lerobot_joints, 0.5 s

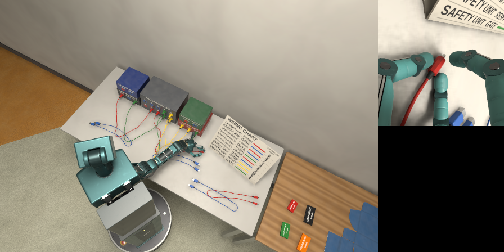R joints 85 23 67 4 -44 88, 52 -595 821, -55 -62 -56, -83 37 41, 24, tips 0 -20 152, 18 11 153, -18 10 152. Torso joints 680. Base. Camera -364 -35 2449, 34 -33 -88, -58 -81 8
{"j1.pos": 84.6, "j2.pos": 23.2, "j3.pos": 66.6, "j4.pos": 3.8, "j5.pos": -44.0, "j6.pos": 88.2, "grip.pos": 16, "thumb_x.pos": 0.0, "thumb_y.pos": -19.8, "thumb_z.pos": 152.1, "index_x.pos": 18.3, "index_y.pos": 10.6, "index_z.pos": 152.7, "middle_x.pos": -17.7, "middle_y.pos": 10.2, "middle_z.pos": 152.4, "t1.pos": 680.0, "forward.pos": 0.0, "left.pos": 0.0, "turn_left.pos": 0.0}

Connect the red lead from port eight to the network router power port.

{"j1.pos": 84.7, "j2.pos": 23.2, "j3.pos": 66.1, "j4.pos": 4.2, "j5.pos": -43.8, "j6.pos": 87.8, "grip.pos": 9, "thumb_x.pos": 0.0, "thumb_y.pos": -14.5, "thumb_z.pos": 152.3, "index_x.pos": 12.3, "index_y.pos": 7.0, "index_z.pos": 152.8, "middle_x.pos": -13.6, "middle_y.pos": 8.2, "middle_z.pos": 152.4, "t1.pos": 679.8, "forward.pos": 0.0, "left.pos": 0.0, "turn_left.pos": 0.0}
